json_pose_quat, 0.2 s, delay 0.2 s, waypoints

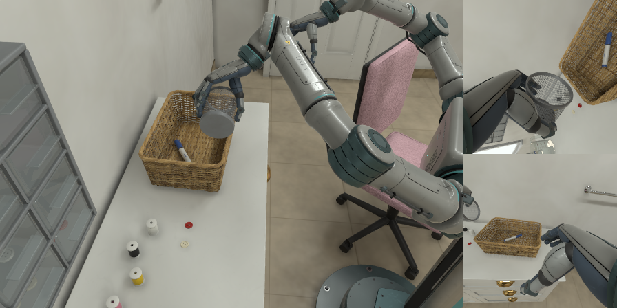R 566 -101 1107, 1 50 -86, 100 5 4, 93, tips 15 -10 122, 21 104 119, 4 105 123, -12 105 119, -28 102 98. L 629 248 1094, -14 50 -85, -93 -37 -6, 75, tips 16 -1 122, 21 -94 122, 4 -89 123, -12 -88 120, -27 -89 104. Camera 290 828 1586, 34 -65 -68, -89 -46 0
{"right": {"position": [0.566, -0.101, 1.107], "rotation": [0.174, -0.661, -0.703, -0.193], "gripper": 0.093, "thumb": [0.015, -0.010, 0.122], "index": [0.021, 0.104, 0.119], "middle": [0.004, 0.105, 0.123], "ring": [-0.012, 0.105, 0.119], "little": [-0.028, 0.102, 0.098]}, "left": {"position": [0.629, 0.248, 1.094], "rotation": [0.176, -0.801, 0.534, 0.207], "gripper": 0.075, "thumb": [0.016, -0.001, 0.122], "index": [0.021, -0.094, 0.122], "middle": [0.004, -0.089, 0.123], "ring": [-0.012, -0.088, 0.120], "little": [-0.027, -0.089, 0.104]}}

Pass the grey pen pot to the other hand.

{"right": {"position": [0.614, -0.040, 1.117], "rotation": [0.270, -0.642, -0.657, -0.289], "gripper": 0.092, "index": [0.021, 0.103, 0.119], "middle": [0.005, 0.105, 0.123], "ring": [-0.012, 0.106, 0.119], "little": [-0.028, 0.101, 0.099]}, "left": {"position": [0.620, 0.166, 1.064], "rotation": [-0.004, -0.774, 0.629, 0.071], "gripper": 0.060, "thumb": [0.016, -0.025, 0.120], "index": [0.021, -0.084, 0.124], "middle": [0.004, -0.083, 0.123], "little": [-0.027, -0.090, 0.104]}}
